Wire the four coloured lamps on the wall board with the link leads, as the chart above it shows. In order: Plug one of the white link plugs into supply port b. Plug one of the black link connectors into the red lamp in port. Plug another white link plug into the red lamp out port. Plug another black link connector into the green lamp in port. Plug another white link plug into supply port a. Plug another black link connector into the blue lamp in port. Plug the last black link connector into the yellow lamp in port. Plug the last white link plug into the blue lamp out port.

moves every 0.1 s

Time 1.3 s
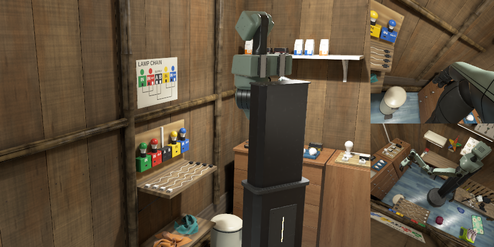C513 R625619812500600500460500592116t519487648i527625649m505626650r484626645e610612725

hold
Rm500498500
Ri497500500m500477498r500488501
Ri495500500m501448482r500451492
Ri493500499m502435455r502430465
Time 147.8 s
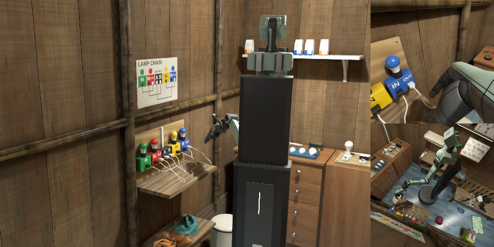C513 R533661839438578500506505600014t520533648i521580650m508552589r487549580e595658736

R507497495499495500500
hold
hold
hold
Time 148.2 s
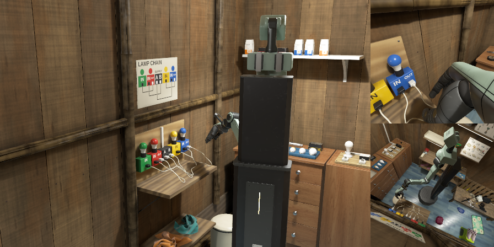C513 R534661838438578497503506600014t520533648i521580650m508552589r487549580e596658737

hold
hold
hold
hold
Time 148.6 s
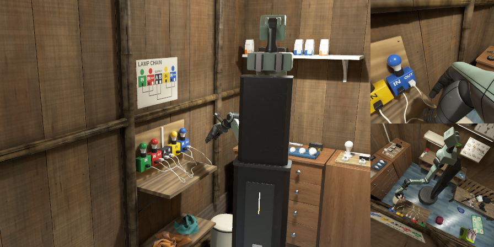C513 R534661838438578497503506600014t520533648i521580650m508552589r487549580e596657737

hold
hold
hold
hold
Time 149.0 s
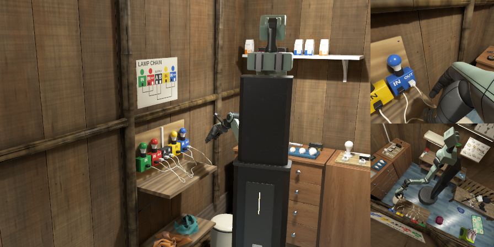C513 R534661838438578497503506600014t520533648i521580650m508552589r487549580e596657737

done
